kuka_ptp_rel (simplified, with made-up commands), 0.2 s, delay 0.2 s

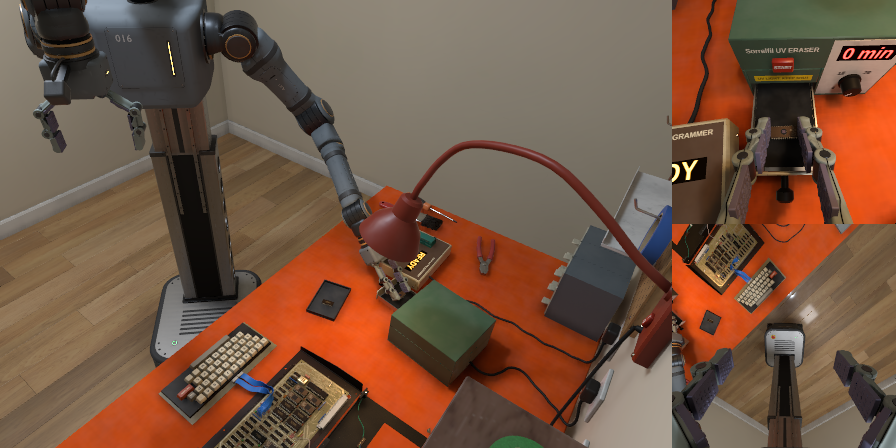R joints 106 -22 11 7 -116 25, 607 22 1327, 0 0 -100, 0 -100 0, 106. L joints -10 41 71 4 -27 -126, 470 599 802, 58 44 -68, 60 -80 0, 31. Torso joints 814. Camera 1295 289 1704, -77 12 -62, 13 99 4

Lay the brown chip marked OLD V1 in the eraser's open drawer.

R: GRIP(106.0)
L: PTP_REL {A1 0.11, A2 -0.19, A3 -0.21, A4 -0.63, A5 0.16, A6 0.27}
L: GRIP(45.7)
